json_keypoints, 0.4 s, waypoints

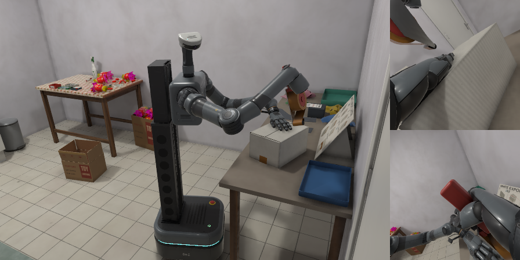R 537 -55 428, -61 71 -36, 70 69 17, 0, tips 18 43 119, 24 36 76, 6 33 76, -12 27 75. L 549 -2 99, 12 -41 -90, -25 87 -43, 28, tips 55 -104 74, 33 -144 95, 6 -153 100, -22 -145 96. Base. Camera 325 -1571 820, -15 90 -40, 99 14 -5
{"right": {"points": [610.2, -139.8, 471.1, 529.7, -62.0, 426.8, 543.7, -48.1, 430.2], "thumb": [18.3, 42.7, 119.1], "index": [23.8, 35.8, 75.7], "middle": [5.6, 33.2, 76.3], "ring": [-11.7, 27.2, 75.3]}, "left": {"points": [534.8, 48.1, 207.3, 543.2, 18.9, 88.8, 555.3, -22.3, 109.3], "thumb": [54.7, -104.0, 73.6], "index": [33.4, -143.5, 95.4], "middle": [5.6, -152.9, 99.9], "ring": [-21.9, -144.8, 96.0]}, "base": [0.0, 0.0, 0.000]}

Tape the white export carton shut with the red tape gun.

{"right": {"points": [644.3, -118.0, 492.6, 566.4, -27.9, 475.1, 582.2, -15.9, 477.7], "thumb": [20.7, 56.6, 115.0], "index": [23.6, 34.7, 72.3], "middle": [5.6, 32.5, 72.2], "ring": [-11.7, 26.7, 70.5]}, "left": {"points": [536.3, 46.5, 199.4, 543.5, 19.3, 80.6, 555.1, -19.9, 98.7], "thumb": [53.6, -104.1, 73.9], "index": [33.4, -140.5, 98.9], "middle": [5.6, -149.2, 105.4], "ring": [-21.9, -141.6, 99.7]}, "base": [-0.1, 0.0, -0.001]}
